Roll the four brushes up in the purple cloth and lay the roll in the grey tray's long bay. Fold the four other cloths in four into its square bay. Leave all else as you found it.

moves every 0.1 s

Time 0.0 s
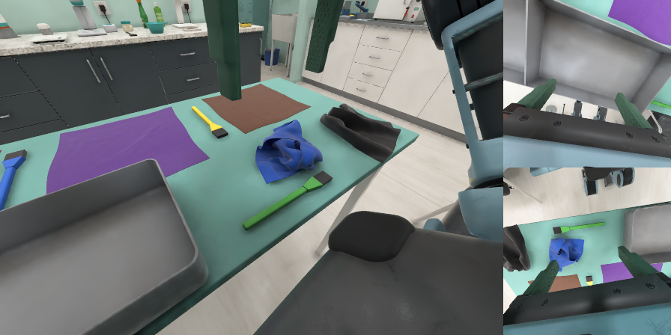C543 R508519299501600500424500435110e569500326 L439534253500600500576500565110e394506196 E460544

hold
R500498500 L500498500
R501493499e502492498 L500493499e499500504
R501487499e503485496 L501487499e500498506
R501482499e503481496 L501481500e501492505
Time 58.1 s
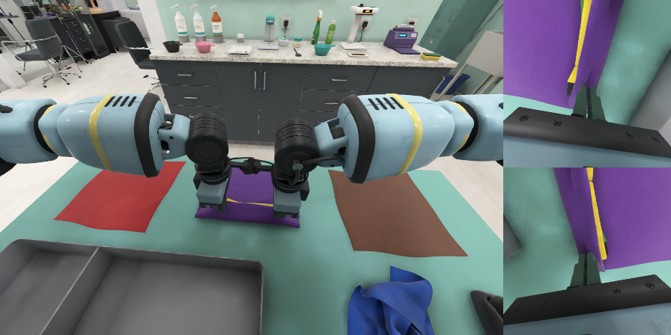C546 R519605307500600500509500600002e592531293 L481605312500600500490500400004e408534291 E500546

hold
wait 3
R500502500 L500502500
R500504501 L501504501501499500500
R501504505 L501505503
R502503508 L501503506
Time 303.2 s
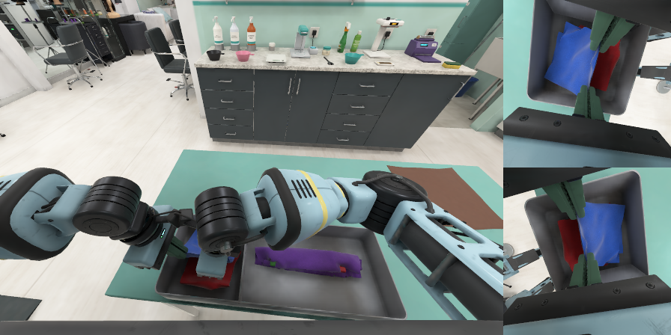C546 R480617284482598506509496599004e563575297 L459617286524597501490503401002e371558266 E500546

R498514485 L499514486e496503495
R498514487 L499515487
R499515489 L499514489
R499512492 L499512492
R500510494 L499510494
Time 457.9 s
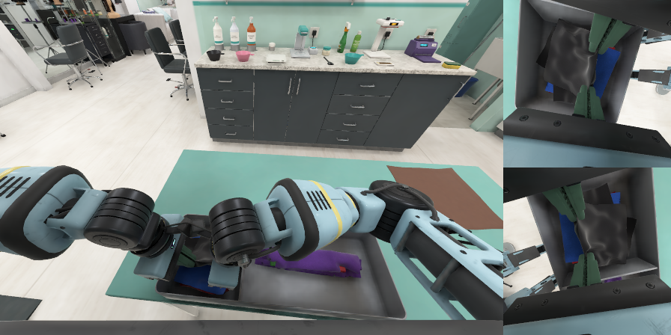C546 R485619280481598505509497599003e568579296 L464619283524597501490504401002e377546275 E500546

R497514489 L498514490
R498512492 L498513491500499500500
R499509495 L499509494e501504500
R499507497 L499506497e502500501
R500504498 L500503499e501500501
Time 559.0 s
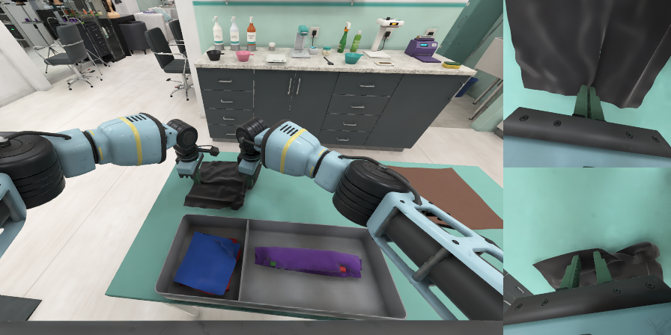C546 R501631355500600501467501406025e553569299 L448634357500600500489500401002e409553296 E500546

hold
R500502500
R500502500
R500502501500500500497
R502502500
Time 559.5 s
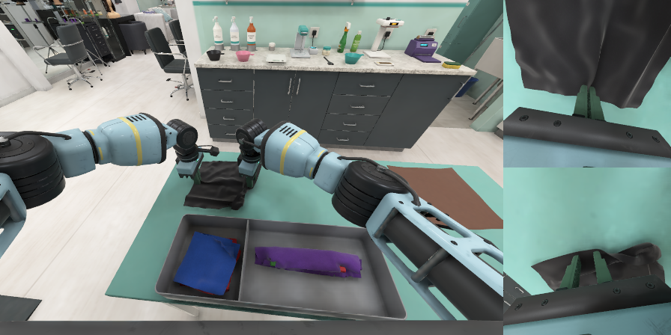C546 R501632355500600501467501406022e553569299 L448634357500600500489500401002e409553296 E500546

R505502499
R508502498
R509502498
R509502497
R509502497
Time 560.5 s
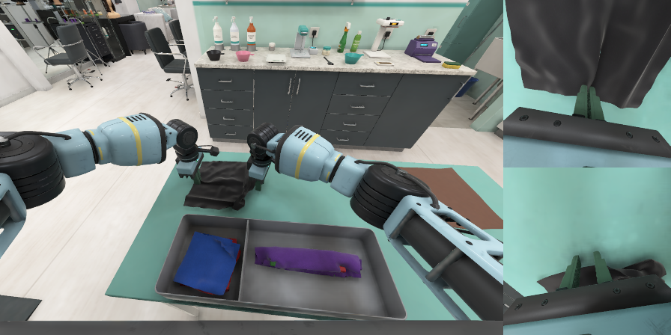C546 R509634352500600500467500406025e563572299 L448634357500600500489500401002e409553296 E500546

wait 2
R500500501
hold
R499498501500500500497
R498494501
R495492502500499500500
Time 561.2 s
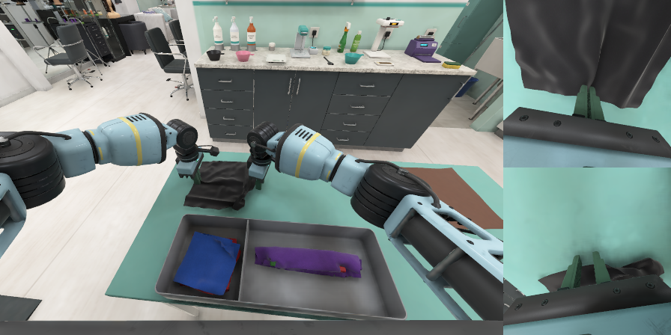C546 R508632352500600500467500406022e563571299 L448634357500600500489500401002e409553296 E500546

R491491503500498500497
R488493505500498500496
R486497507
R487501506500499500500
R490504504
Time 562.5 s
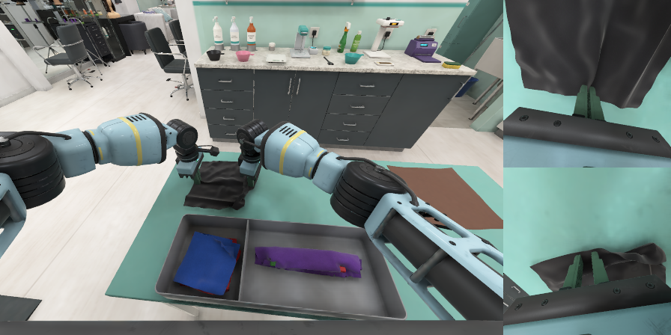C546 R501633356500600500470500405018e552569299 L448634357500600500489500401002e409553296 E500546

R500503500
R500503500
R500503501
R500503501
R500503500
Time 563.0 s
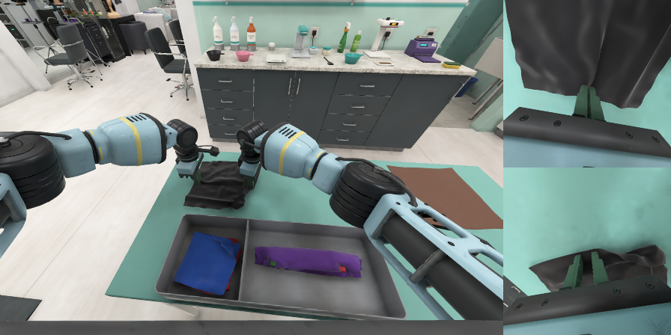C546 R501634356500600500470500405018e551569299 L448634357500600500489500401002e409553296 E500546

hold
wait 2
R503503501
R505503501
R507503501
R508503501
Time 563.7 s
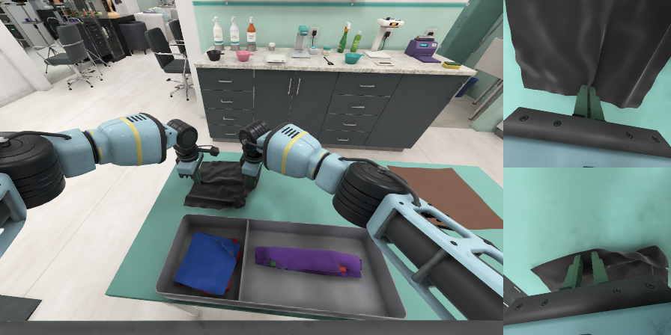C546 R503634356500600500470500405018e553570299 L448634357500600500489500401002e409553296 E500546

R509503501
R510503501
R510503501
R509503501
R509503501
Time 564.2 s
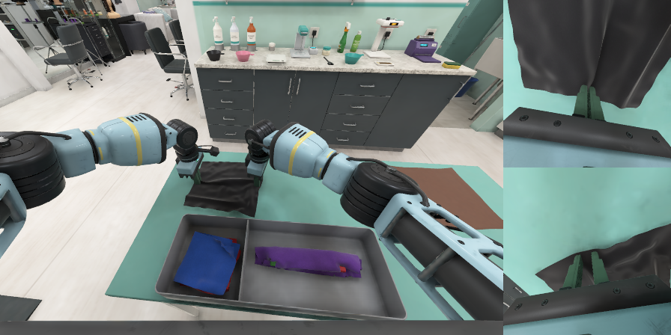C546 R507634356500600500470500405018e557570299 L448634357500600500489500401002e409553296 E500546

R508503501
R507503501
R505503501
hold
hold
R502499500
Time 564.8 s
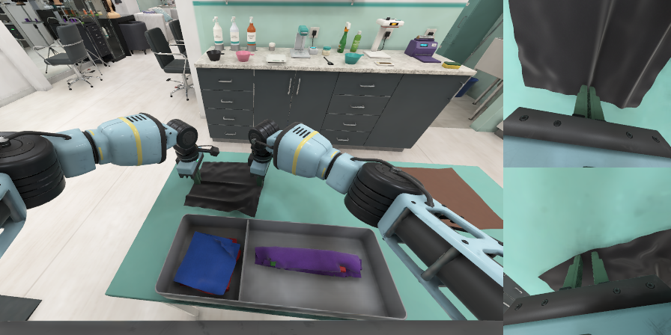C546 R509634357500600500470500405018e560570299 L448634357500600500489500401002e409553296 E500546

R502495499500499499511
R499492495500496499500
R496493491500494500508
R496498490499494500500
R497503492499496500500
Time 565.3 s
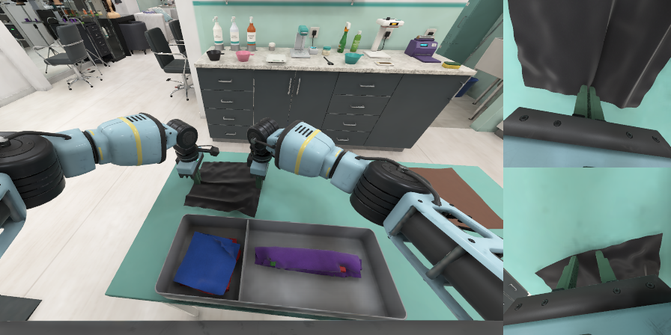C546 R509631353500600500477500403033e562570299 L448634357500600500489500401002e409553296 E500546

R498506496500498500500
R500507499
hold
hold
hold
R499501500
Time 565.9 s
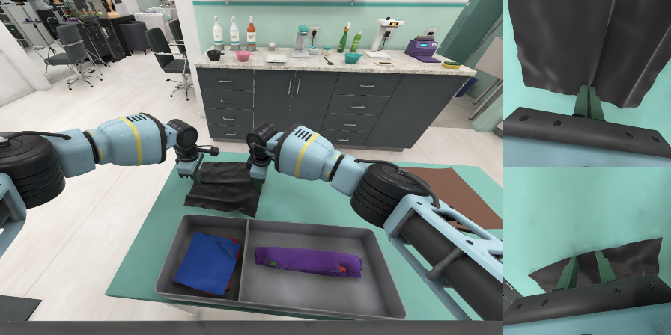C546 R508633352500600500478500402033e563571299 L448634357500600500489500401002e409553296 E500546

R499503500
R500504500
R500504501
R500505501
hold
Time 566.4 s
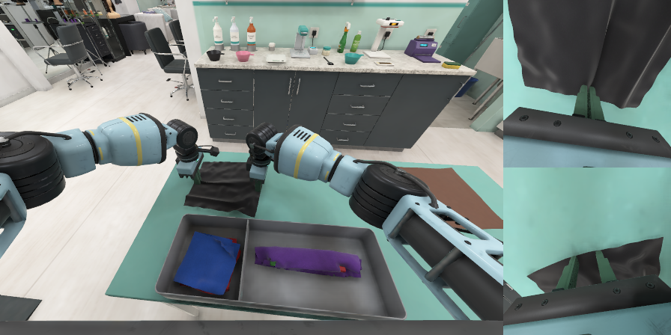C546 R508634352500600500478500402033e562571299 L448634357500600500489500401002e409553296 E500546

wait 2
R501504500
R500504500499500500500
R500504500499500500497
hold
R501504500500500500497
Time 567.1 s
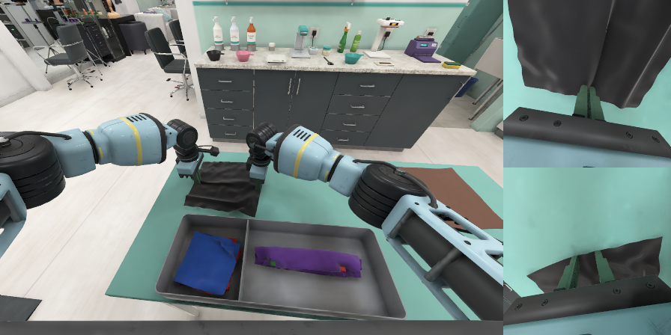C546 R508634352500600499478499402030e562571299 L448634357500600500489500401002e409553296 E500546

hold
R501504500499500500497
hold
hold
hold
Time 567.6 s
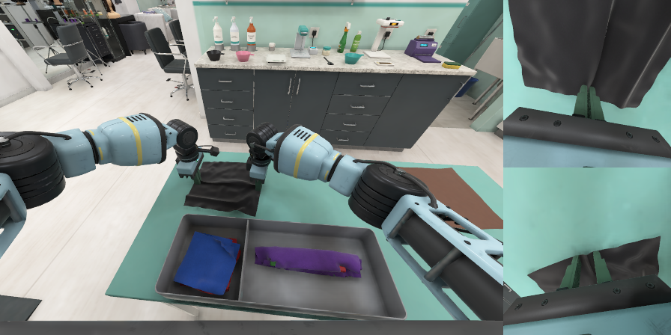C546 R508634352500600499478499402025e562571299 L448634357500600500489500401002e409553296 E500546

R501504500500500500497
hold
hold
hold
R501505500499500500497
hold
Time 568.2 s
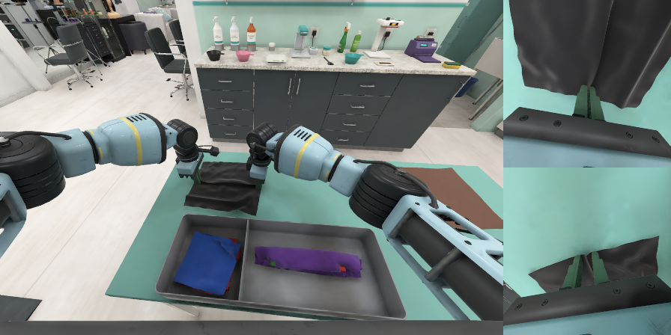C546 R508634352500600499478499402019e562571299 L448634357500600500489500401002e409553296 E500546

R500504500500500499500
hold
hold
hold
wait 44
R501505500500500500496
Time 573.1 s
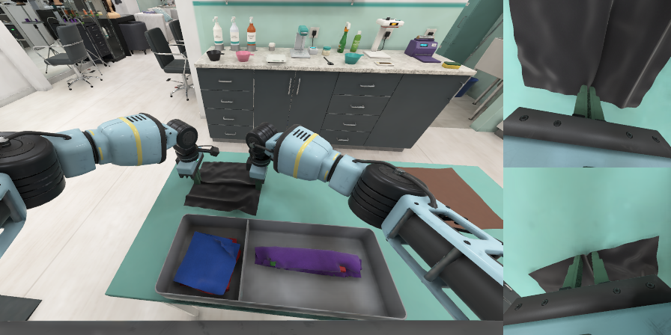C546 R508634352500600499478499402018e562571299 L448634357500600500489500401002e409553296 E500546

hold
R501504500499500500500
hold
R500504500500500500496
hold
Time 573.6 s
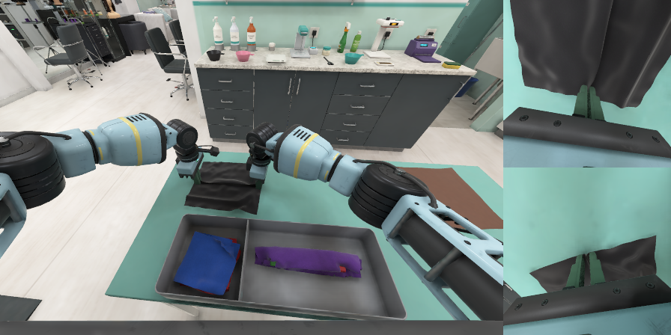C546 R508634352500600499478499402011e562571299 L448634357500600500489500401002e409553296 E500546

hold
hold
R501505499499500500497
R501504499499500500497
R501504500499500500497
hold
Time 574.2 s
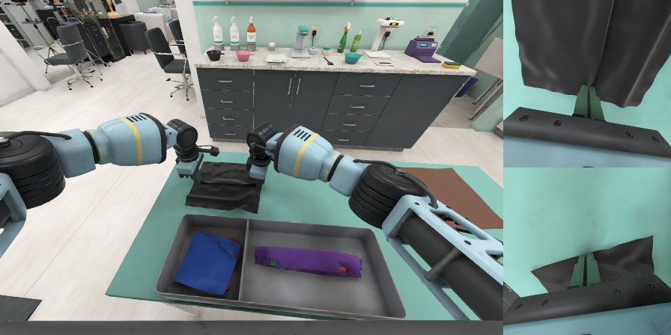C546 R508634352500600499478499402002e562571299 L448634357500600500489500401002e409553296 E500546

hold
hold
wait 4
R501498500501496499500 L500498500
R500490499502493499500 L500490501500500500500
R500479499502492500500 L500480503501499500500
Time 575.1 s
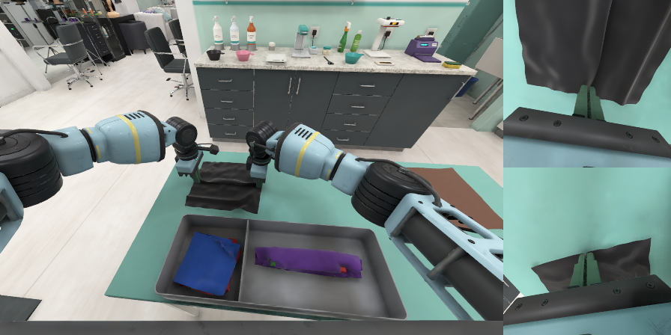C546 R508631351501600500484500401002e563570299 L448631357500600500489500401002e408552295 E500546

R500472499502492500500 L501472503
R500469501503495500500 L501470503501499500500
R500470502503498500500 L501470504502500500500e498481499
R501471504 L501472504503500500500
R501471506502500500500 L501471505503500500500
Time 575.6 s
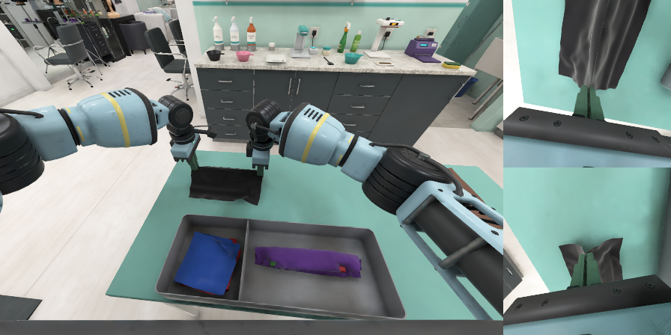C546 R508615353500600505491505401002e566563301 L449615359500600504490504401002e407543295 E500546

R501471507502500499500 L501472506502500500500
R501471508503500499500 L502471508503500500500
R501475510 L503475510503500499500
R502480510502500500500 L502479510502500499500
R501485509502500500500 L501485509502500500500
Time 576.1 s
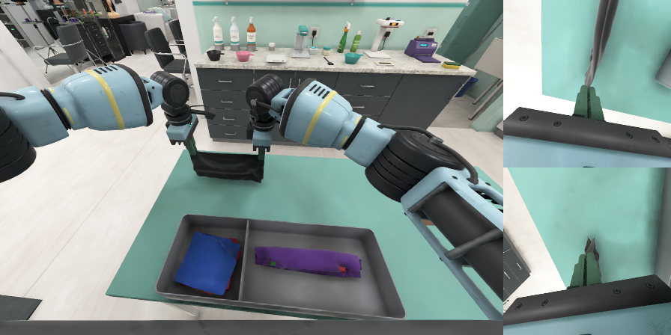C546 R509602358501600509491509401002e565555302 L449602364501600508490509401002e407538295 E500546

R501490507502500500500 L501490507
R500495504 L501495504501500500500
hold
R500500500
hold
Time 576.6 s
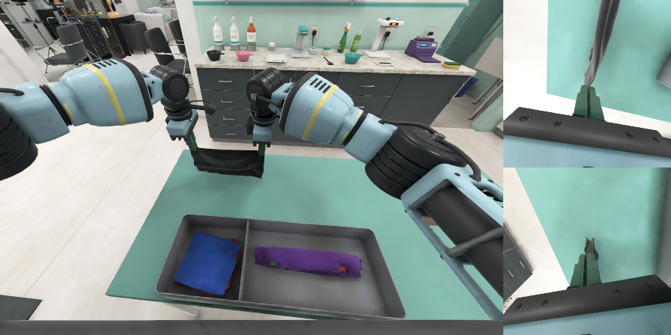C546 R509599359501599510491511401002e565553302 L450600366501600510490510401002e408537295 E500546

hold
R501506500 L500506500
R501511500499500500500 L501511500e502501501
R500517498 L501517498499500500500
R499518494499500500500 L500517494
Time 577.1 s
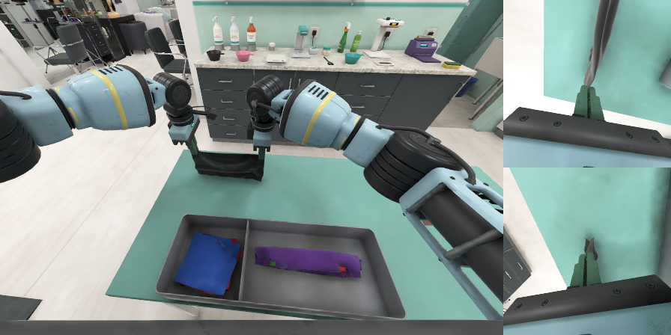C546 R509605359501600509491509401002e565556302 L450605365501600509490509401002e409537295 E500546

R499516487 L498517487
R498512483 L498512483
R498512481 L498512481
R498513482 L498513482
R498515483 L498515483
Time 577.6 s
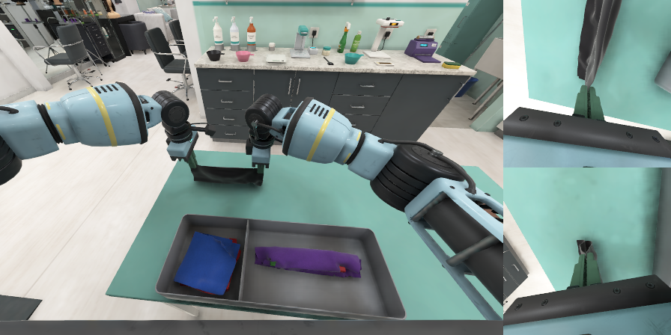C546 R508612350501600509491509401002e570561301 L449612356501600509490509401002e402540293 E500546

R498515483 L498515483
R498515483 L498515483
R498515483 L498515483e491503496
R499515484 L498515483e492501496
R499516484 L498515484
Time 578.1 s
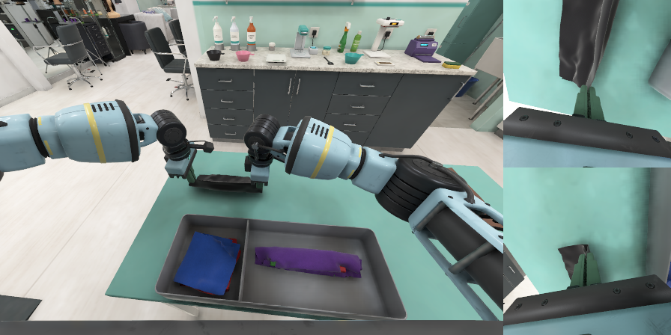C546 R508620341501600509490509401002e574567299 L448620347501600509490509401002e396542290 E500546

R498514484 L498514484
R498515482499500500500 L498516482499500500500
R498515483 L498515483
R498516484 L499515484
R499515486 L498514486
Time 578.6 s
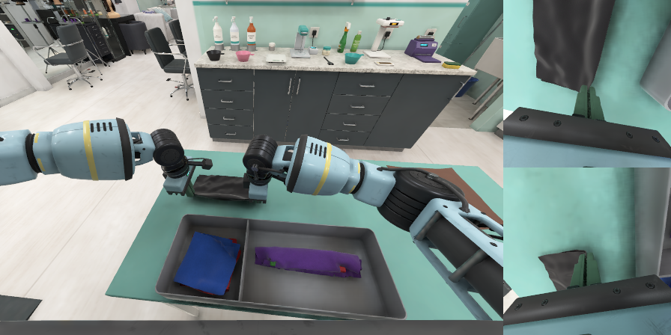C546 R507628332501600509491509401002e576572297 L448628338501600509490509401002e392545287 E500546

R499512488 L498513488
R499509491 L499510491
R499507494 L499506494
L500503497
hold
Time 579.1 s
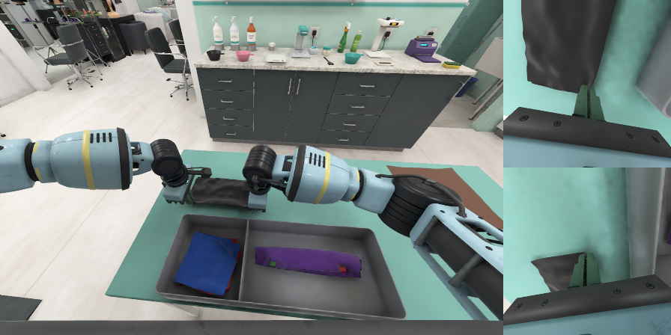C546 R506632328501600509491509401002e577575296 L447632334501600509490509401002e390547286 E500546

R500500500
hold
R500500500500500500510 L500500500500500500510
hold
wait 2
R500500499 L500500499
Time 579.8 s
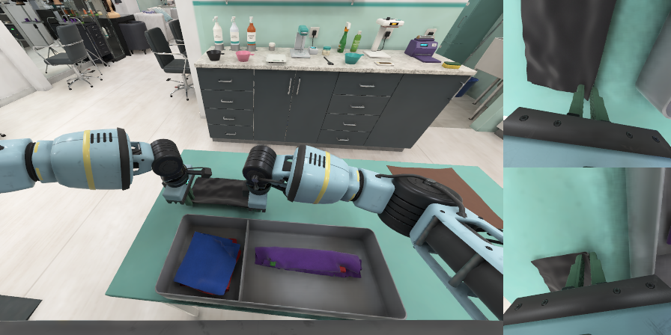C546 R506632328501600509491509401012e577575296 L447632334501600509490509401012e390547286 E500546

R499499495 L499499495
R499498490 L498498491
R499496488e503505498 L498496489
R499494489500500500505e502508496 L499494489500500500505e495493496
R500491494e500505498 L500490494
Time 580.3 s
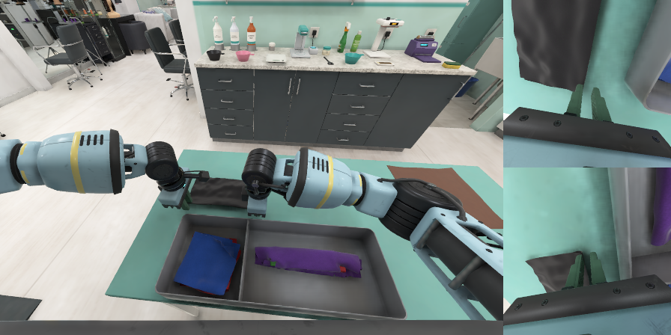C546 R506630323501600509491509401018e578577295 L447630330501600509490509401017e388545285 E500546

R500487500500500500509e500498500 L500487499500500500505
R500487502 L500487501
R500486503 L501486503
R500492501 L500492502
R500497501
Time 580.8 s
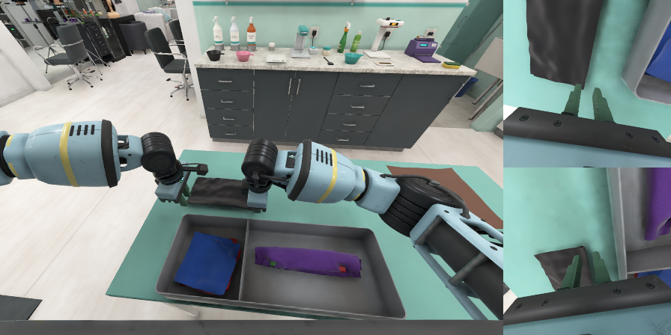C546 R506624324501600509491509401022e578576296 L447624330501600509490509401022e387542284 E500546

hold
hold
R499496502500498501503 L502496508500503500503
R498491504499495501509 L504492517499506499509
R497487507499493501500 L507487525498510498500
R495486507499490502506 L508486530498513497506
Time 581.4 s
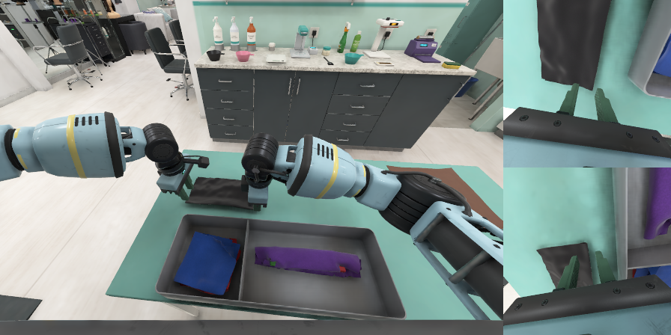C546 R505621326499600508497508400031e577574297 L448621337503600507482507402031e390542286 E500546

R494487506499488501500 L510488529498514497500
R493491504500487501505 L511492526497515498505e522501513
R491496501501485501500 L511496523497516498500e523502513
R490499499502484500504 L512498520498517498504
R490500498503484499500 L512500516498516498500
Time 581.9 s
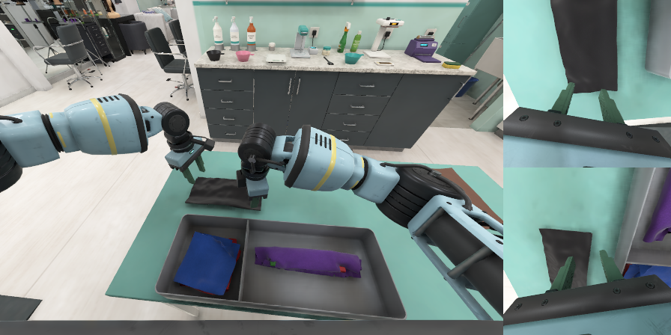C546 R501617327496600508522508403046e575571298 L454617350508600500455503411046e401543293 E500546

R489500498503484500503 L512500515498515498503
R488500497503484500500 L512500513498515499500
R488500497503484500503 L513500512498515499503
R488500497503484500500 L512500510498514499500
R488500498503483500500 L511500508498514499500
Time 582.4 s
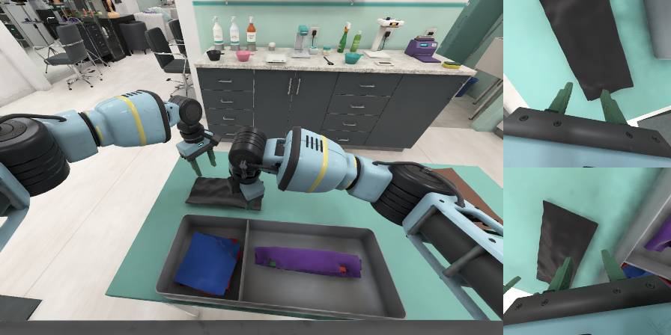C546 R495617326493599511550513415052e572570299 L460617357510599492432501426052e414547298 E500546

R488500498503483499500 L512500506498515499500
R489500499503484499504 L512501504499515499504
R489500500502484499500 L511501502499515499500
R489501500501484498500 L510501500499516500500e519500504
R489503501501484497500 L511503499499516500500
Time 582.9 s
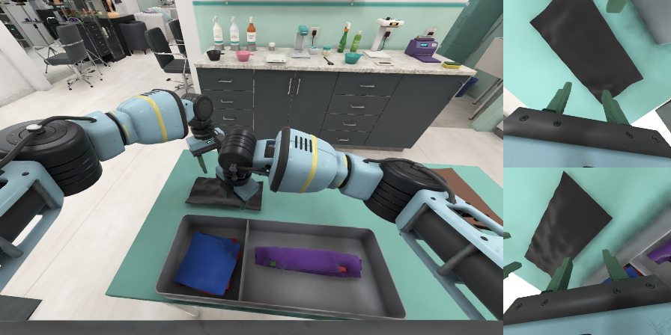C546 R489617325491599513574515435056e567568300 L466618359508599486414500449056e425549300 E500546

R490505502502484496500 L511504499499516500500
R489507503502484496500 L510507498498516500500
R490508505503485495503 L510508497499516499503
R490509506503485495500 L510509496499516499500
R491509506503485495500 L509510496499515500500
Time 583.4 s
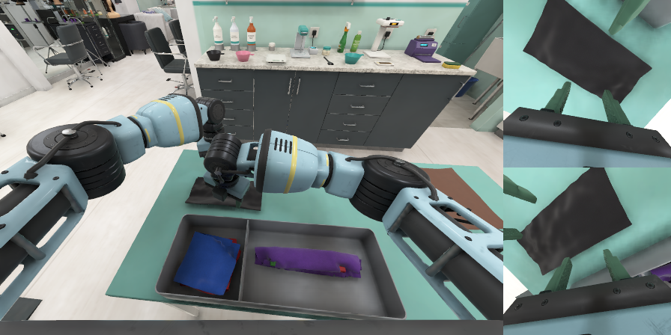C546 R483621328496599514591510460059e559566300 L472621358504598481403500477059e433553301 E500546

R491511507503485494500 L509511495499515500500
R491511507503485494500 L509511494499515500500
R491511507503487494500 L508511493500514500500
R493509507503489495500 L507510493500512500500
R495507505502491496500 L505508494500509500500
